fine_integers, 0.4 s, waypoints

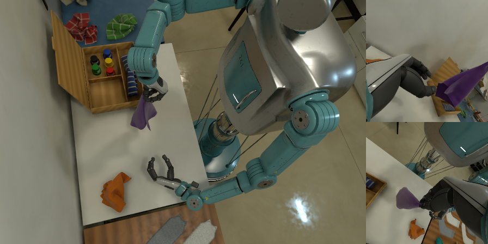R 454 -16 428, 43 0 -90, -89 18 -42, 0, tips 12 41 124, 22 47 125, 3 49 126. L 443 172 215, 4 -100 -1, -100 -4 4, 31, tips 15 -24 124, 21 -69 125, 4 -70 125. Base. Camera 531 404 1275, -20 -33 -92, -96 23 12
45375,-1581,42757,-17775,21308,-3926,0,1203,4147,12447,2179,4699,12456,331,4906,12554,44317,17168,21537,12640,-11728,12024,3082,1492,-2374,12395,2128,-6931,12531,423,-6982,12526,0,0,0

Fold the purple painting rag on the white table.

45400,-1598,42757,-17784,21296,-3928,0,1747,6305,11575,1929,3466,11906,487,4159,12209,44106,10926,20332,13312,-10016,12180,2403,1527,-2906,12369,2127,-6475,12508,424,-6761,12589,-1,7,0
